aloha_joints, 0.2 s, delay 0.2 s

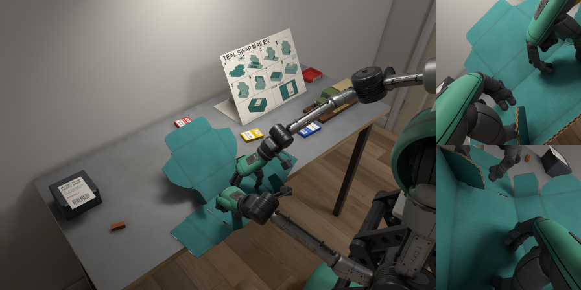R joints 63 10 -94 70 50 -38 24, 487 113 17, 0 0 -100, 65 76 0, 48, tips 15 14 124, 23 78 125, 6 76 125, -10 41 60, -22 40 54. L joints -9 18 7 112 36 -55 -22, 453 258 64, 21 -6 -98, -92 33 -22, 26, tips 14 -27 125, 24 -68 126, 6 -67 125, -10 -40 66, -21 -39 59. Torso joints 342. Base. Camera 85 839 919, 44 -61 -65, -81 -59 0
[-0.154, 0.318, 0.115, 1.962, 0.635, -0.965, -0.392, 0.27, 0.014, -0.027, 0.125, 0.024, -0.068, 0.126, 0.006, -0.067, 0.125, -0.010, -0.040, 0.066, -0.021, -0.039, 0.059, 1.101, 0.181, -1.637, 1.226, 0.878, -0.656, 0.421, 0.50, 0.015, 0.014, 0.124, 0.023, 0.078, 0.125, 0.006, 0.076, 0.125, -0.010, 0.041, 0.060, -0.022, 0.040, 0.054, 0.342, 0.000, 0.000, 0.000]

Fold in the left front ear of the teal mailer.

[-0.231, 0.261, 0.095, 2.013, 0.575, -0.937, -0.390, 0.26, 0.016, -0.028, 0.125, 0.024, -0.068, 0.125, 0.006, -0.068, 0.125, -0.010, -0.040, 0.065, -0.021, -0.039, 0.059, 1.080, 0.172, -1.647, 1.195, 0.864, -0.627, 0.418, 0.34, 0.016, 0.020, 0.124, 0.023, 0.075, 0.125, 0.006, 0.076, 0.125, -0.010, 0.042, 0.059, -0.021, 0.040, 0.054, 0.342, 0.000, 0.000, 0.000]
